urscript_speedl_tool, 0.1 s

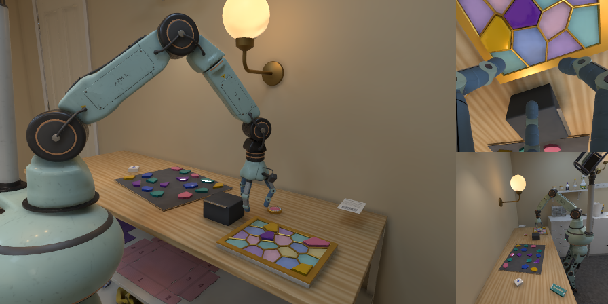R 93 380 881, 0 100 1, -100 0 -3, 70, tips 0 -43 147, 37 22 146, -37 22 147. Base. Camera 493, 1 23 97, 100 -2 0

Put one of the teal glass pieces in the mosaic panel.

speedl(in_tool([-0.198, 0.189, 0.008, 0.00, 0.02, 0.03]), a=5)
rq_move(128)
set_thumb([0.000, 0.000, 0.000])
set_index([0.000, 0.000, 0.000])
set_middle([0.000, 0.000, 0.000])
set_base([0.000, 0.000, 0.00])
